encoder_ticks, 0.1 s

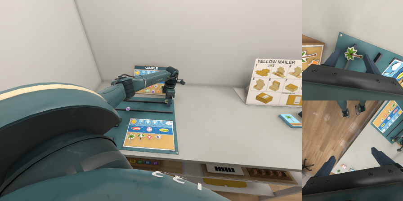R joints 152 16 -122 76 -32 99 -132, 408 -85 505, 0 0 -100, 0 100 0, 110. L joints 60 38 -59 51 -115 85 -34, 574 382 26, 0 0 -100, -67 -74 0, 71. Torso joints 467. Base. Head 45 42. Camera 88 59 547, 52 52 -67, 71 -71 0
3777,2225,660,2918,1684,3171,543,110,2735,2481,1380,2632,738,3011,1662,71,467,0,0,2048,2560,2527

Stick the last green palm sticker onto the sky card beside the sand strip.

3777,2225,660,2918,1684,3171,543,110,2734,2482,1380,2636,739,3012,1664,54,467,0,0,2048,2559,2527
